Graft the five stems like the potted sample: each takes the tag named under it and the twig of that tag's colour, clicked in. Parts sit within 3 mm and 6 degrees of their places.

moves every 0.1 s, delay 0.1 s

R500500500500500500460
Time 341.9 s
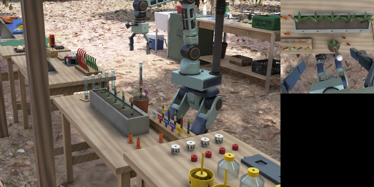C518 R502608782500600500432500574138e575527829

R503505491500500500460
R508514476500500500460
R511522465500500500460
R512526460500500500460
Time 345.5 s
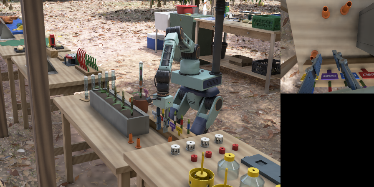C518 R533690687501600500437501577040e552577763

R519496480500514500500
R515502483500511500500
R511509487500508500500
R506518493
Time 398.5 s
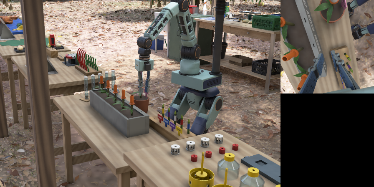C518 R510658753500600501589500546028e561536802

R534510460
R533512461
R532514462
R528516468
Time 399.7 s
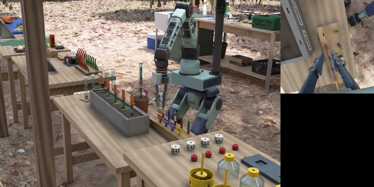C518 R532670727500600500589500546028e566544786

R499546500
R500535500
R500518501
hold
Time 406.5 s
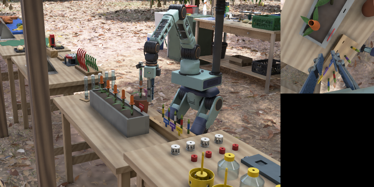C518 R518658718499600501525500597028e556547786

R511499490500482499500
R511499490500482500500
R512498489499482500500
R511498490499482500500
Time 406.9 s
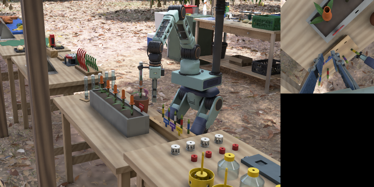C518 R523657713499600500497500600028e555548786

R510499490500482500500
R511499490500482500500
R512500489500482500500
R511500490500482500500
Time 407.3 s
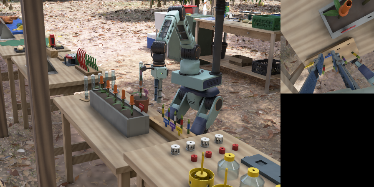C518 R527656709499600500470500595028e555549784

R511500490500482499500
R511500490500482499500
R510500490500482500500
R511500490500482500500
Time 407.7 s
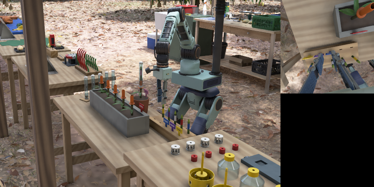C518 R532656705500600500445500584028e555551782

R512501490500482500500
R511501489500482500500
R511501489500482500500
R511502490500482500500
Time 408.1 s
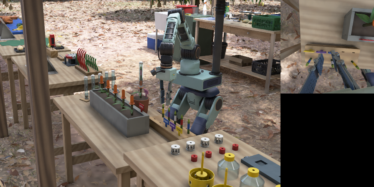C518 R537656700500600500424500565028e555553780

R511502490500482500500
R511502490500482500500
R511502490500483500500
R511503490499482500500
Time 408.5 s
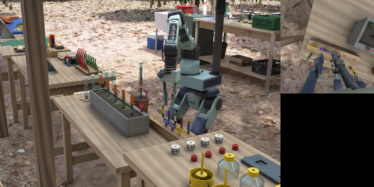C518 R542657696500600500409500542028e555556777

R510503490500482500500
R510503490500482500500
R511504490500482499500
R511505490500482500500
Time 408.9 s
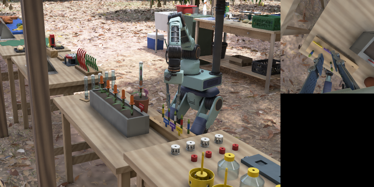C518 R546659691500600500401500516028e555559774

R510506490500482500500
R510506490500482500500
R509507491500482500500
R509508492499482500500
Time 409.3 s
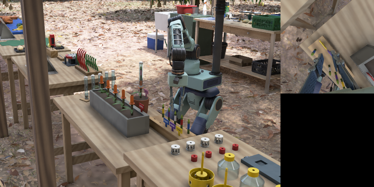C518 R551661687500600501401500489028e555563771

R509510492499482500500
R508511493500483500500
R506514495500484500500
R504515496500486500500
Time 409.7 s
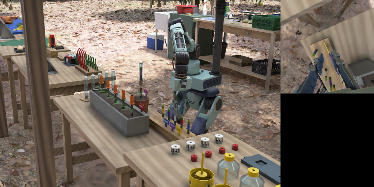C518 R554666684500600500407500463028e555567767

R502510498500492500500
hold
hold
hold
R499522500
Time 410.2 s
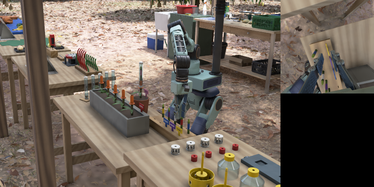C518 R555669683500600500411500453028e554569766

R499543500e493519491
R500547500
R500534500
R501519500
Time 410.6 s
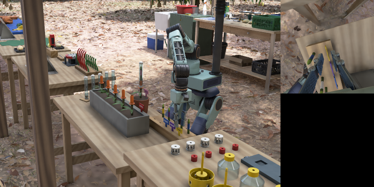C518 R555683683500600501411501454028e552576763

R500506500
hold
hold
R500500500500500500472
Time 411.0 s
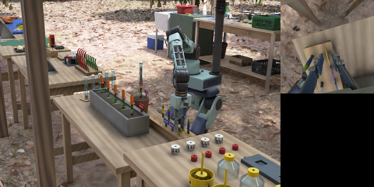C518 R555688683500600500411500454028e552578762

hold
hold
hold
hold
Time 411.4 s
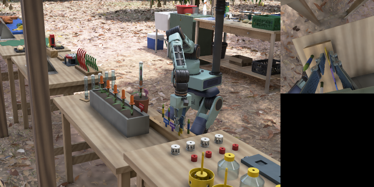C518 R555688683500600500411500454011e552578762

hold
hold
hold
R500499500
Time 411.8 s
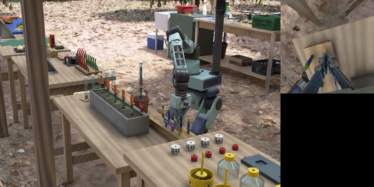C518 R555688683500600500411500454002e552578762

R500492500
R500485500
R500479500
R499475500
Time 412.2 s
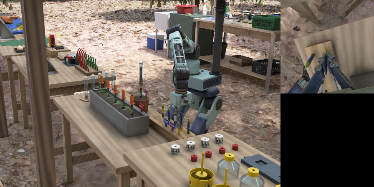C518 R555683683500600500411500454002e552576762

R496465504
R493459508
R495472507
R498490502
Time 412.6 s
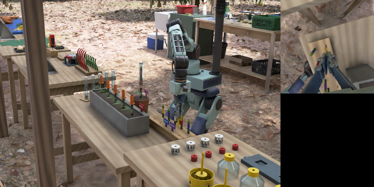C518 R553668685500600499411500454002e553568767

hold
hold
R491493510
R481485522
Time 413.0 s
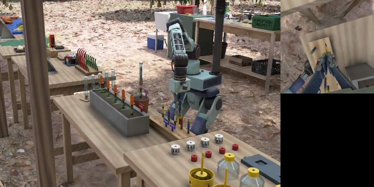C518 R553667686500600500411500454002e553567768

R472481531
R469483535
R468486536
R468486537
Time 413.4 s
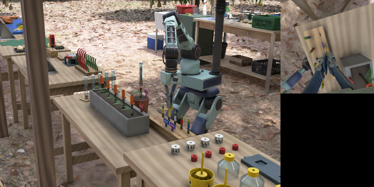C518 R541660699500600499411500454002e548557779

R468488536e488484530
R467489536
R466490537
R468491537
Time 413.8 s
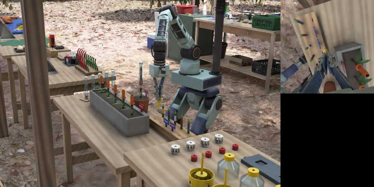C518 R526655715500600499411500454002e543550793

R468493537
R467495537
R467497537
R466499538
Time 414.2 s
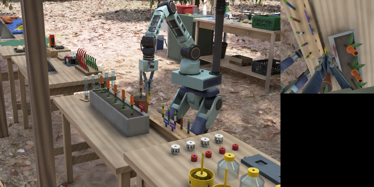C518 R512652731500600499411500454002e542544805

R466502538500500500500
R468506537
R470514534
R474521530
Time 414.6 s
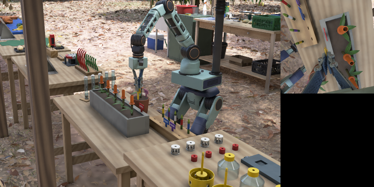C518 R498653748501600499411500454002e539543814

R482525519
R492523509
R497514503
R499505501
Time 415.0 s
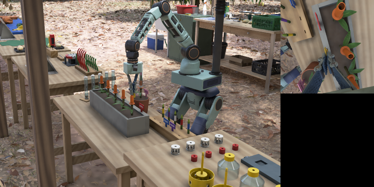C518 R492664755501600500411501454002e534545816

hold
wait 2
R500502500
R500505500
R501511500
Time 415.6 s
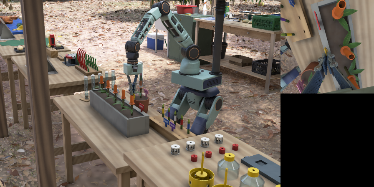C518 R492664755500600499411500454002e534546816

R501516499
R500518499
R500515500
R500509500
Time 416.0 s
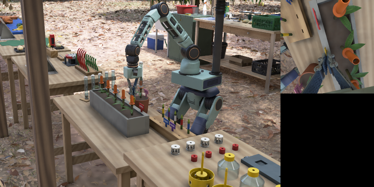C518 R492670755500600500411500454002e531548814

hold
hold
R500500500500500500522
hold
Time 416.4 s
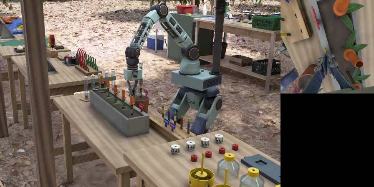C518 R492672755500600500411500454002e530549814

hold
hold
hold
hold
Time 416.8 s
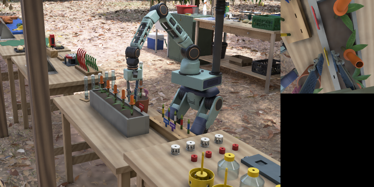C518 R492672755500600499411500454028e530549814

R500498500
R500487500
R502476498e507492507
R512472489
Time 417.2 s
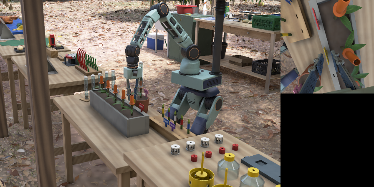C518 R492669755500600499411500454028e531548814

R524475479
R533483471
R536491468
R537496467
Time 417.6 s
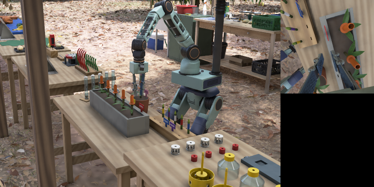C518 R503659745500600499411500454028e537544813

R538499466
R537501467
R537503467
R537506467
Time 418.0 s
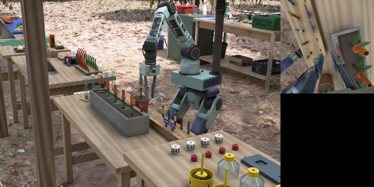C518 R519659731500600500411500454028e542544804

R536509468
R534511470500500500500
R531514473
R524517479
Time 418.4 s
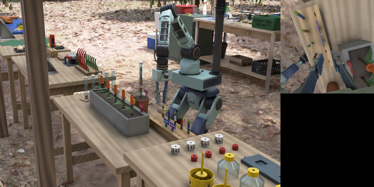C518 R534663717500600501411500454028e545548794

R515517486
R507511494
hold
R500500500
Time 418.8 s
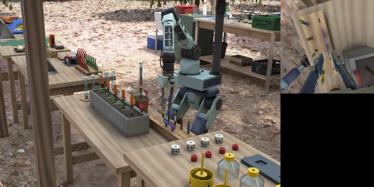C518 R540669712500600501411500454028e546552786

hold
R500504500
R500522501
R500541500
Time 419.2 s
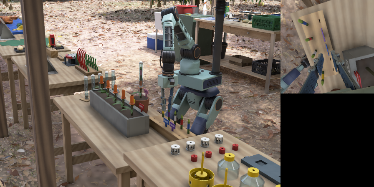C518 R540671712500600500411500454028e546552786

R500544499
R500535500e491518488
R500518500e494510495
R499506500
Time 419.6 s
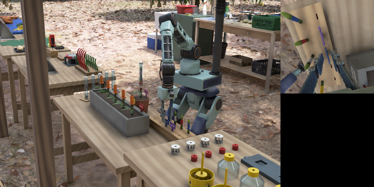C518 R540687712501600501411501454028e543560780

R500500500
hold
R500499500500500500472
hold
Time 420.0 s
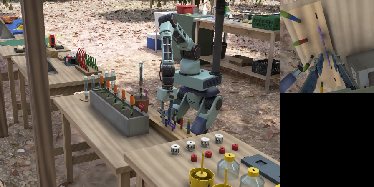C518 R540688712500600500411500454028e542561780

hold
hold
hold
hold
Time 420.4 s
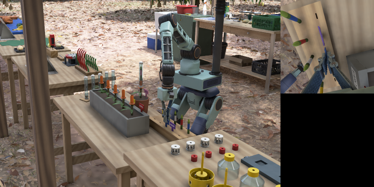C518 R540688712500600500411500454002e542561780

R500499500
R500493500
R500486500
R500479500
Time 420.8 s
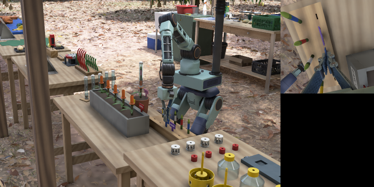C518 R540686712500600500411500454002e542560780

R498475502
R492469509
R486464516
R489476512
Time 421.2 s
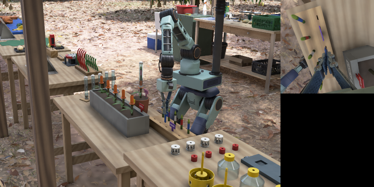C518 R538673714500600500411500454002e544555786

R496492504
hold
hold
R490490511
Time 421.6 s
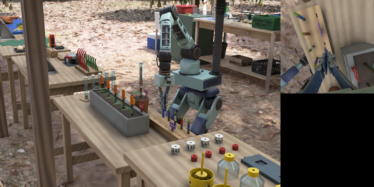C518 R536669717500600500411500454002e544551790

R480479522
R473475530
R470479533
R468482536
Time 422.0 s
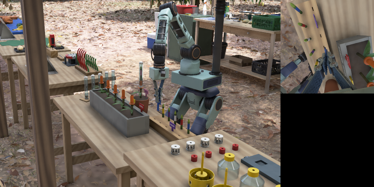C518 R527661726500600500411500454002e544546798

R467484537
R467487537
R466489537
R465492538
